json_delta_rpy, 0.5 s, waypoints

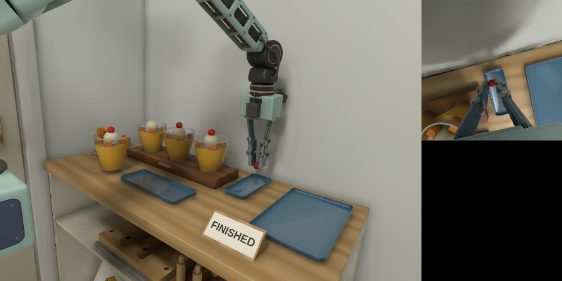R 650 -114 67, 7 0 -100, 1 -100 0, 18. Base. Camera -2 -445 298, 77 59 -25, 62 -78 6

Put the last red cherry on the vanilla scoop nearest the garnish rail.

{"arm": {"position": {"x": -13.0, "y": 63.3, "z": 103.0}, "rotation": {"roll": 0.0, "pitch": -0.1, "yaw": 0.0}, "grip": 0.11}}
